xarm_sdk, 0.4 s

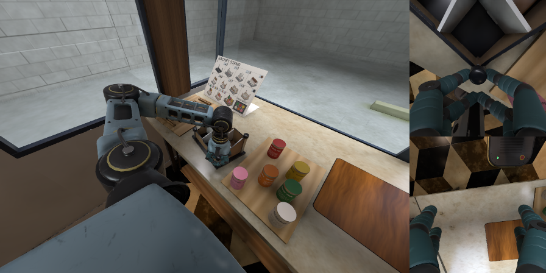R 344 -328 333, 0 0 -100, 0 100 0, 112, tips 19 -66 131, 19 66 131, -19 66 131, -19 -66 131. L 340 317 71, -1 0 -100, 65 -76 0, 16, tips 19 16 130, 19 -16 130, -19 -6 127, -19 5 127. Base. Head 55 45. Camera 100 67 561, 40 58 -71, 82 -57 0
right.set_servo_cartesian([343.8, -328.0, 333.2, 180.0, -0.2, -180.0])
right.set_gripper_position(850)
right.move_thumb(18.6, -65.9, 131.2)
right.move_index(18.6, 65.7, 131.2)
right.move_middle(-18.6, 65.7, 131.2)
right.move_ring(-18.6, -65.7, 131.2)
left.set_servo_cartesian([340.2, 316.9, 71.4, -179.9, 0.3, 40.9])
left.set_gripper_position(121)
left.move_thumb(19.0, 16.1, 130.4)
left.move_index(18.6, -16.0, 130.4)
left.move_middle(-18.6, -5.6, 126.8)
left.move_ring(-18.6, 4.6, 126.9)
base.move(0.0, 0.0, 0.0)
head.move(55.0, 45.0)

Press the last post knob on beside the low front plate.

right.set_servo_cartesian([342.6, -328.2, 333.6, 179.9, -0.1, -180.0])
left.set_servo_cartesian([340.3, 316.6, 73.4, -180.0, 0.2, 40.9])
left.set_gripper_position(29)
left.move_thumb(19.0, 16.4, 129.6)
left.move_index(18.6, -15.7, 129.6)
left.move_middle(-18.6, -6.6, 126.8)
left.move_ring(-18.6, 3.6, 126.9)
base.move(0.1, 0.1, 0.0)
